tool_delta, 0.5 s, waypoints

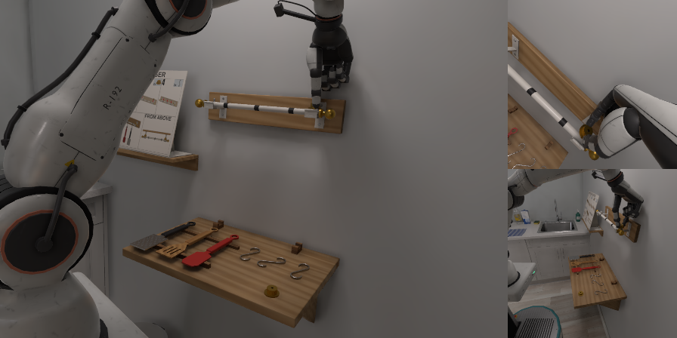R 172 -14 919, 1 100 0, 34 0 94, 8, tips 19 43 177, 25 82 179, 9 63 99, -14 58 89, -31 58 80. Base. Camera 448, 1 20 98, 100 -7 0

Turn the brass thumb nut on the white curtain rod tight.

R501500499500500500508t499495500i499506500m500500499r500500500l500500500 B500500500
